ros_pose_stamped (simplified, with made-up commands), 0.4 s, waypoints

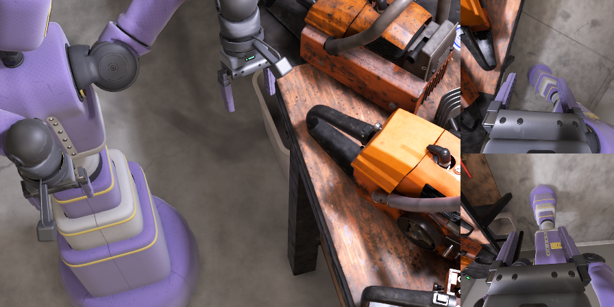R 324 51 339, 0 0 -100, 0 -100 0, 68. L 219 379 320, 41 -3 -91, 25 -96 14, 68. Camera 858 245 1367, -46 6 -89, 25 97 -6
right_pose: {position: {x: 0.3243, y: 0.0507, z: 0.3387}, orientation: {x: 1.000, y: 0.000, z: -0.001, w: 0.000}}
right_gripper: {position: 0.0680}
left_pose: {position: {x: 0.2185, y: 0.3793, z: 0.3197}, orientation: {x: 0.968, y: 0.139, z: 0.204, w: 0.045}}
left_gripper: {position: 0.0680}

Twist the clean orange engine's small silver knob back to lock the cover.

right_pose: {position: {x: 0.3241, y: 0.0506, z: 0.3388}, orientation: {x: 1.000, y: 0.000, z: 0.000, w: 0.000}}
left_pose: {position: {x: 0.2030, y: 0.5067, z: 0.2802}, orientation: {x: 0.879, y: 0.279, z: 0.381, w: 0.064}}
